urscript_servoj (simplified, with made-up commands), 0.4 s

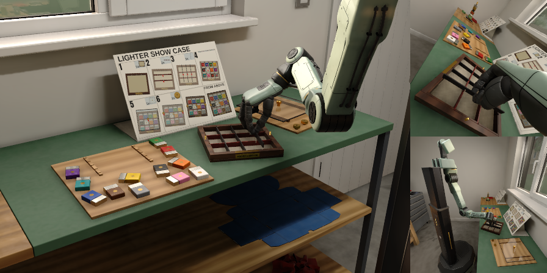R joints 82 17 87 44 -104 -86, 286 -441 54, 10 0 -100, 96 26 10, 0, tips 20 46 148, 31 64 150, 8 64 150, -14 51 68. Torso joints 684. Base. Camera 339 965 629, 7 -91 -40, -100 -8 1
servoj([1.4292, 0.3013, 1.5260, 0.7681, -1.8200, -1.4939])
rq_move(255)
set_thumb([0.020, 0.046, 0.148])
set_index([0.031, 0.064, 0.150])
set_middle([0.008, 0.064, 0.150])
set_ring([-0.014, 0.051, 0.068])
set_torso([0.684])
set_base([0.000, 0.000, 0.0000])

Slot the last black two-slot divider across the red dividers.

servoj([1.4279, 0.3020, 1.5133, 0.7633, -1.8061, -1.4912])
rq_move(254)
set_thumb([0.021, 0.057, 0.144])
set_index([0.029, 0.059, 0.148])
set_middle([0.007, 0.058, 0.147])
set_base([0.000, 0.000, 0.0002])
